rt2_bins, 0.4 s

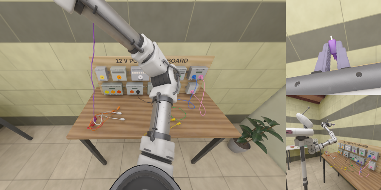R 689 191 1522, 99 7 8, 7 -100 -1, 13. Base. Camera 254 5 1434, 76 4 -65, 6 -100 0

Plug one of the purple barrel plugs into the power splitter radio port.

0 136 55 105 128 128 129 254 128 128 128
